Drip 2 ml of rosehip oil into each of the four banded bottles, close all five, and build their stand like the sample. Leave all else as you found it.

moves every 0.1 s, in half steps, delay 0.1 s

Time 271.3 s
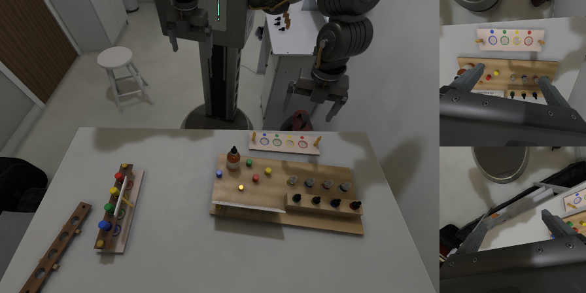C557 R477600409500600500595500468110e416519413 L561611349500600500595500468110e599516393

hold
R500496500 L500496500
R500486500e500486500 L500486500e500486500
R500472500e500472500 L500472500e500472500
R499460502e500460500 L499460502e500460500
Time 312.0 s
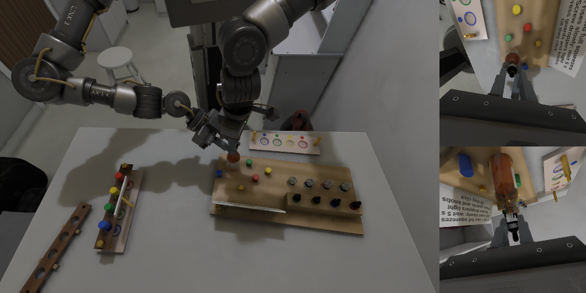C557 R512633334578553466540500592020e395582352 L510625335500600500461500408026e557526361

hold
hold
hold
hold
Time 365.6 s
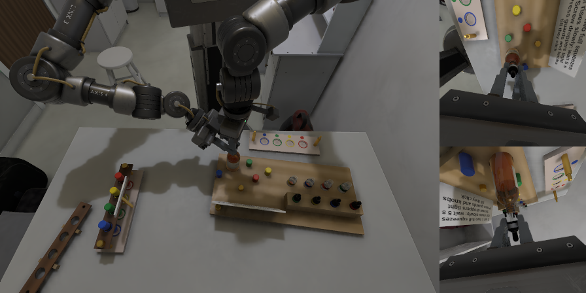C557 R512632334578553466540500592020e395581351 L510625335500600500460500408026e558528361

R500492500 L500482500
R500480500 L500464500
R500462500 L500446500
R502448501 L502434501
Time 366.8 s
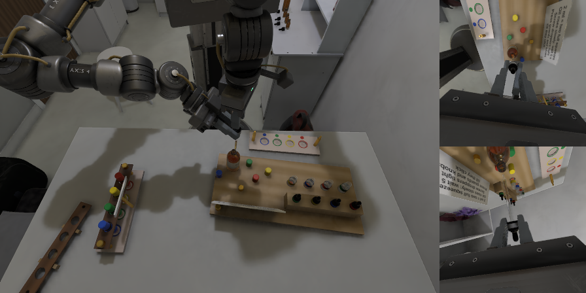C557 R514611333578553466540500592020e395567344 L512600335500600500460500408026e562510364

R585500478e586502464 L586502476
R600500473e597502464 L601500474
R607500472e607500468 L607500472
R607498472e605500476 L605500471
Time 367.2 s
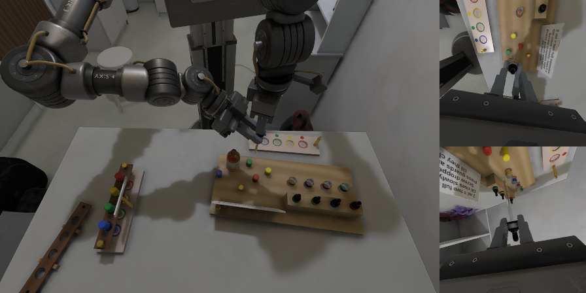C557 R530611329578553467539500592020e413568337 L529600330500600500460500408026e575509365

R604498473e605498483 L605500471500502500500
R605498471e606498490 L606498469
R605500471e606498497 L606500469
R605500471e605496503 L607500472
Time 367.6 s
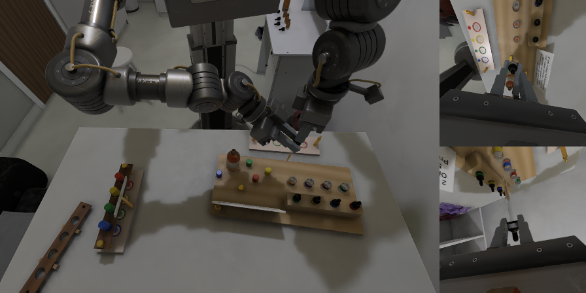C557 R554611323578553467539500592020e436567333 L552600323500600500460500409026e589509368

R607500472e608496510 L607502472
R601502474e602498516 L601504474
R588512477e590502520 L588514477
R567526481e570508523 L567526481
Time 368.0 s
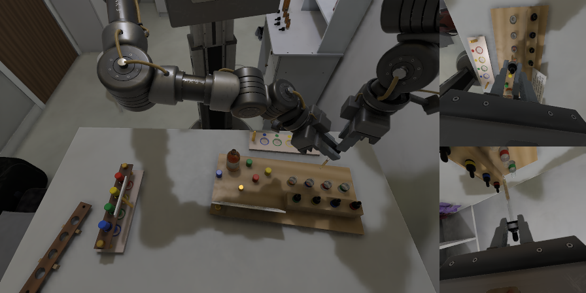C557 R577612317578553467539500592020e459566335 L575601317500600500460500409026e598510371

R542542488 L543542486
R523554493 L526556492
R506556497 L509564496e510554492
R500552500 L501566498
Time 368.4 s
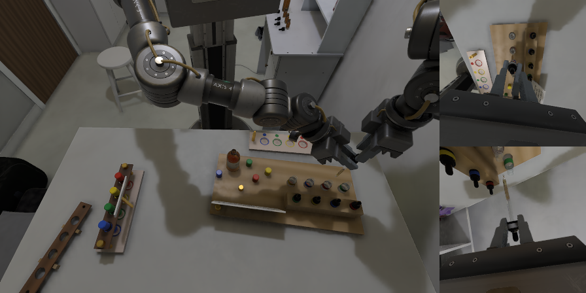C557 R587620314578553467539500592020e471570340 L585610314500600500460500409026e601516370

R499542502 L499556502
R500526500 L499538502
R498514499 L500520500
hold
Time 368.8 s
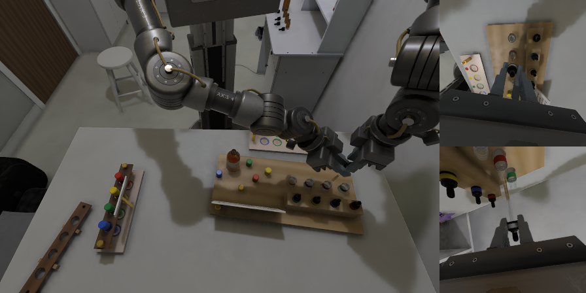C557 R588629313578553466540500592020e472575343 L586621314500600500460500409026e602526368

hold
hold
hold
hold
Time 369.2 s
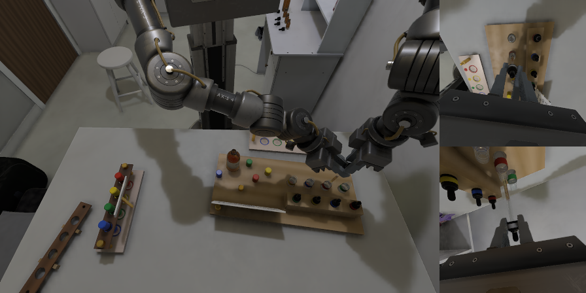C557 R588629314578553466540500592020e472576343 L586622314500600500460500409026e601526368

R497498501
hold
hold
hold
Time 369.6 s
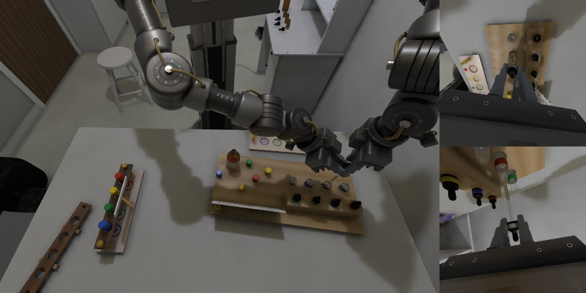C557 R587629314578553466540500592020e472576343 L586622314500600500460500409026e602526368

L500500500500498500474
hold
hold
hold
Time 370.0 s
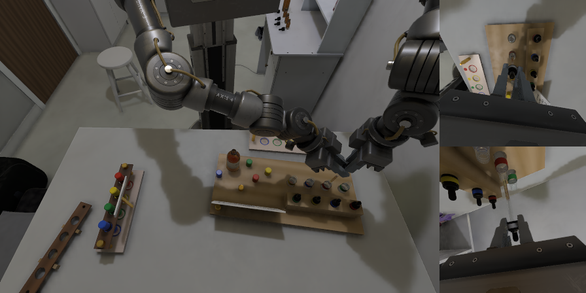C557 R587629314578553466540500592020e472575343 L586622314500600500460500408013e601526368

hold
hold
hold
hold
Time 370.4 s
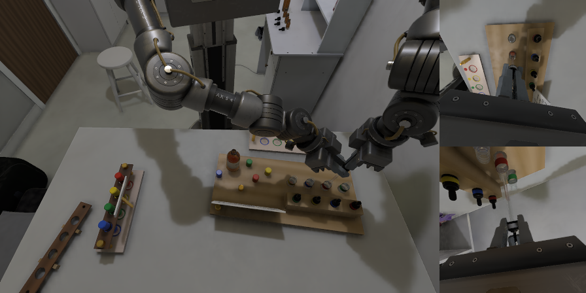C557 R587629313578553467539500592020e472575343 L586622314500600500460500408004e602526368

hold
hold
hold
hold
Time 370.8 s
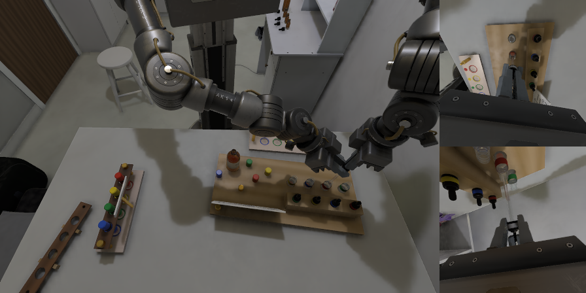C557 R587629313578553467539500592020e472575343 L586622314500600500460500408004e601526368

R500494500 L497492501
R500486500 L497484501
R500472500 L497470501
R497460501e495474485 L497458501
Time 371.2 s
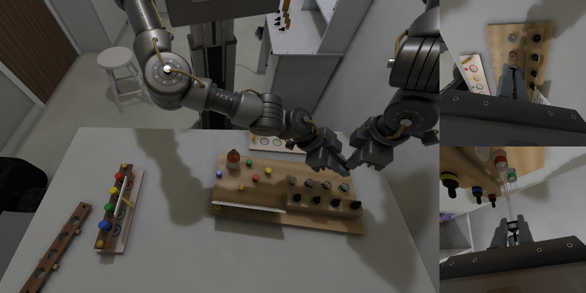C557 R587628313578553467539500592020e471575342 L586621314500600500460500408004e602525368

R486448504e481468477 L485446505
R472444509e464470474 L470442508
R448448514e443478474 L445448514
R428460520e425484474 L425458521
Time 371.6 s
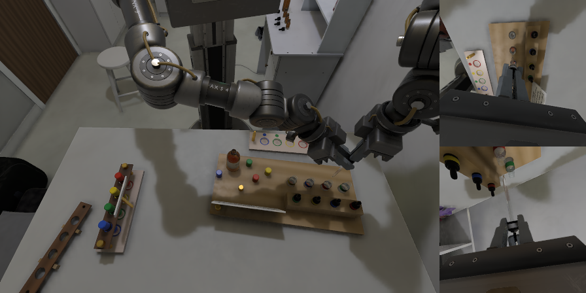C557 R584618314578553466540500592020e467569338 L583611315500600500460500408004e602518370

R407476524e406494478 L404474525
R399488526e396498483 L393486528
R395496529e396504492 L392494530
R394500531e397502498 L391498531
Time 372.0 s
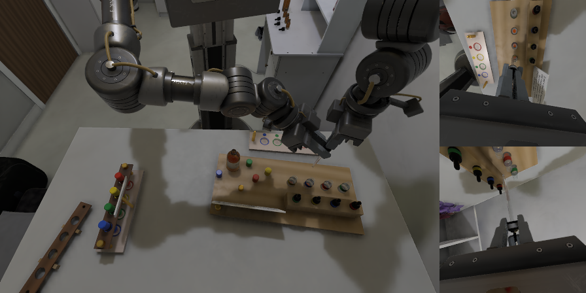C557 R566611319578552466540500592020e448567333 L564604320501600500461500408004e596514368

R394502531e397502505 L391500531
R394502531e396500511 L390500533
R392502530e395498517 L389500532
R392502530e395496524 L390500530
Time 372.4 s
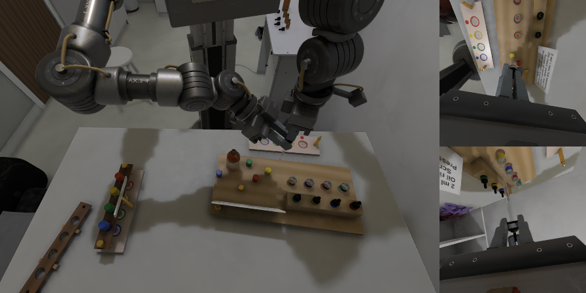C557 R543611326578553466540500592020e425568334 L541604327501600500461500408004e584514365

R398502528e399496529 L394500531
R406502526e406494533 L402500528
R425502521 L420500525
R445502514 L442498517
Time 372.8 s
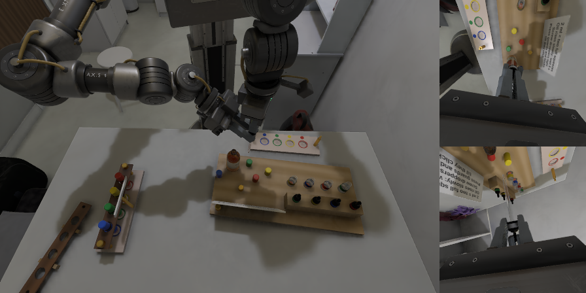C557 R520611332578552466539500592020e402567341 L519604333501600500460500408004e568515363

R470502508 L466500510
R487506502 L484504504
R498516499 L495514501
R501530498 L497526501
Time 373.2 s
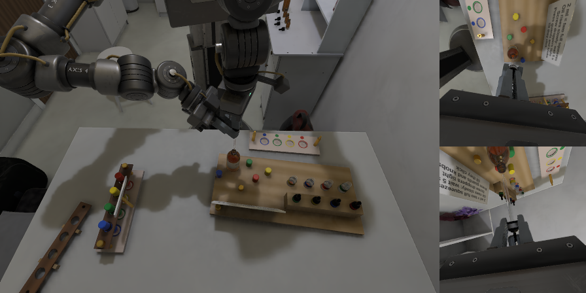C557 R512611334578552466539500592020e393567345 L510604335501600500460500408004e561516363

R502548497 L497544501
R502564497 L497560501
R504570498e509544517 L497566501
R504568498e510538515 L497564501
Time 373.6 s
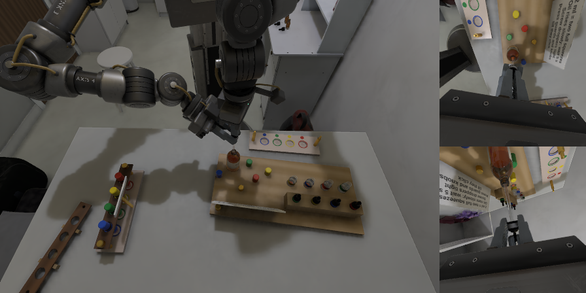C557 R512620334578552467539500592020e393574348 L510613335501600500461500408004e560522361

R504554498e510530511 L499548502
R503536499e512522507 L499532502
R503520499e508512502 L499516502
Re507504500
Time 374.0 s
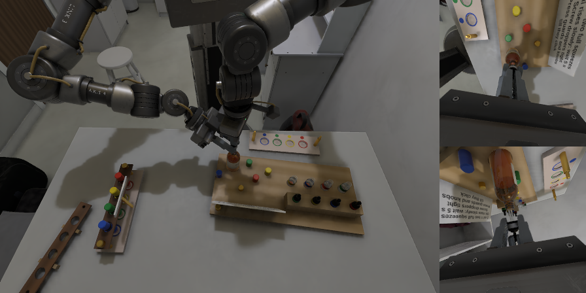C557 R512631334578552467539500592020e394580351 L510624335500600500460500408004e559530361

R504504498
hold
L500498500499500502522
hold
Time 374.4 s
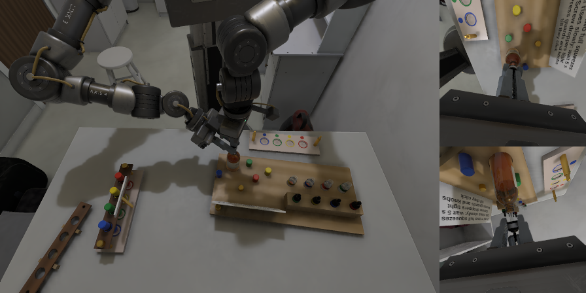C557 R512632335578552467539500592020e394581352 L510625335500600500460500408004e559530361

hold
L503500499
hold
hold
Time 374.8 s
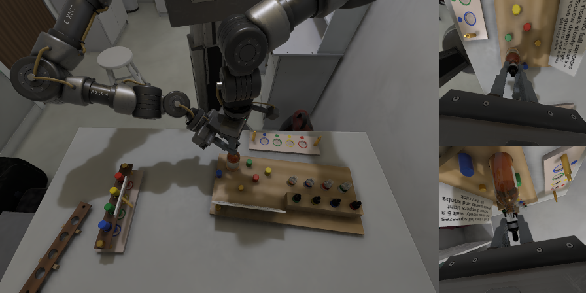C557 R512632334578553466540500592020e395581351 L510625335500600500460500408026e560530361

hold
hold
hold
hold
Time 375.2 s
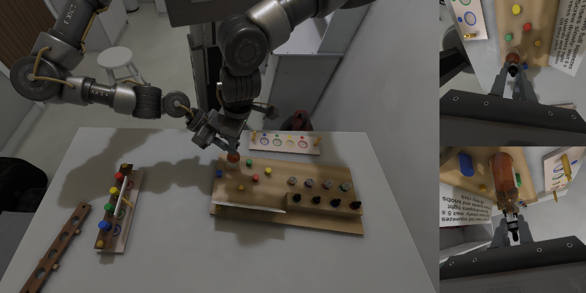C557 R512632334578553466540500592020e395581351 L510625335500600500460500408026e560530361

hold
hold
hold
hold
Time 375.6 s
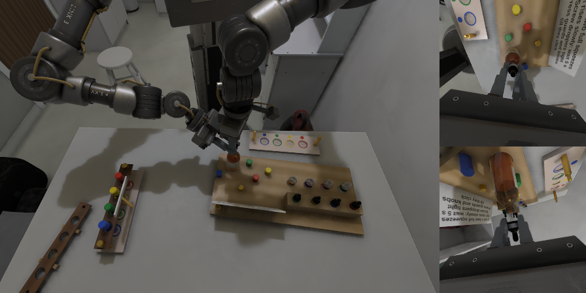C557 R512632334578553466540500592020e395581351 L510625335500600500460500408026e560530361

hold
hold
hold
hold
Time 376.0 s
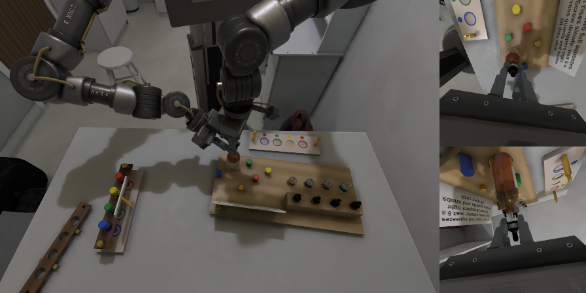C557 R512632334578553466540500592020e395581351 L510625335500600500460500408026e560530361

hold
hold
hold
hold
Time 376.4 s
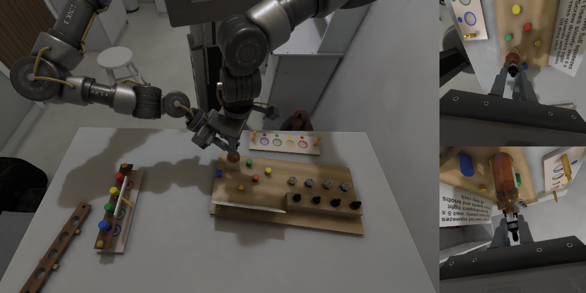C557 R512632334578553466540500592020e395581351 L510625335500600500460500408026e560530361

hold
hold
hold
hold
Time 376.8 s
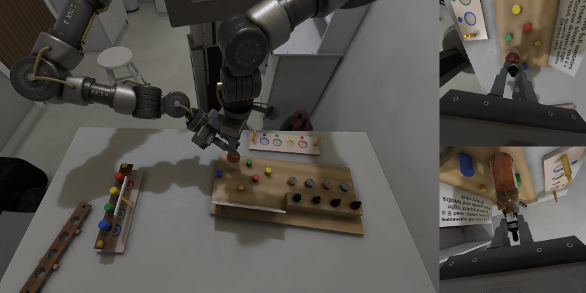C557 R512632334578553466540500592020e395581351 L510625335500600500460500408026e560530361

hold
hold
hold
hold
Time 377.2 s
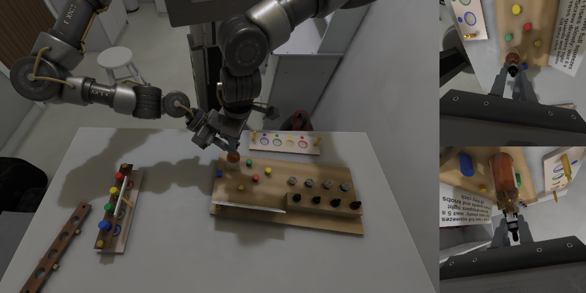C557 R512632334578553466540500592020e395581351 L510625335500600500460500408026e560530361

hold
hold
hold
hold
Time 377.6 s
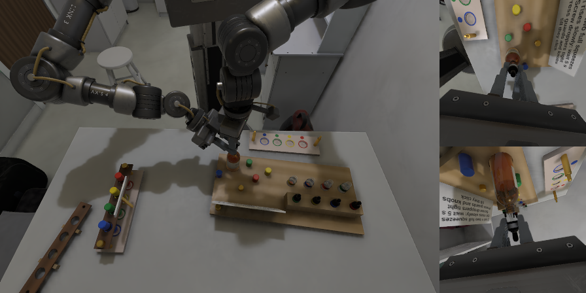C557 R512632334578553466540500592020e395581351 L510625335500600500460500408026e560530361

hold
hold
hold
hold
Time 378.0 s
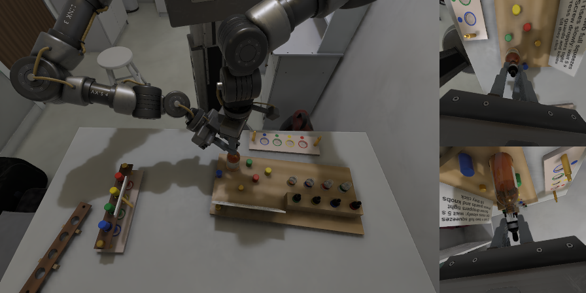C557 R512632334578553466540500592020e395581351 L510625335500600500460500408026e560530361

hold
hold
hold
hold
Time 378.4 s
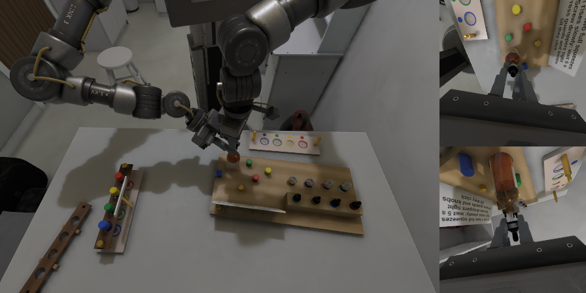C557 R512632334578553466540500592020e395581351 L510625335500600500460500408026e560530361

hold
hold
hold
hold
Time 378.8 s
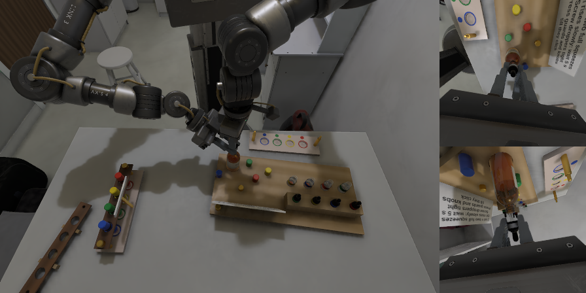C557 R512632334578553466540500592020e395581351 L510625335500600500460500408026e560530361

hold
hold
hold
hold
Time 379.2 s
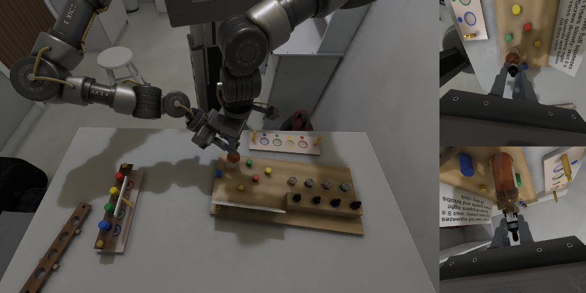C557 R512632334578553466540500592020e395581351 L510625335500600500460500408026e560530361

R500492500 L500484500
R500480500 L500464500
R500462500 L500446500
R502446501 L501434503
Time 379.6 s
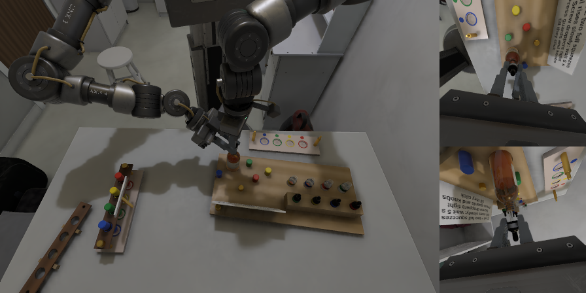C557 R512631334578553467539500592020e394580351 L510621335500600500460499408026e560528361

R502436501 L500428500
R500430500e499450474 L500428500e499444509
R500440500e500452477 L500440500e498452511
R502458501e503464483 L502456501e497460510
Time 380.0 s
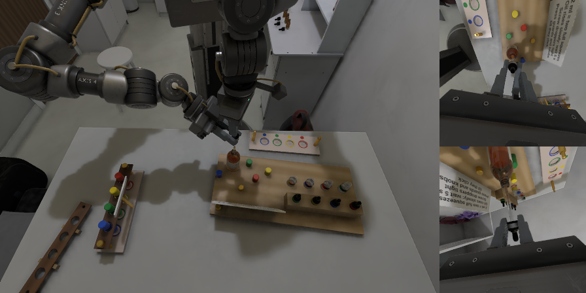C557 R512617334578553466540500592020e394572347 L510607335500600499460499408026e561517362

R508476498 L510476499e503472506
R519488495 L519490495e509480505
R539496488 L539498488e524488503
R562498481 L561500483
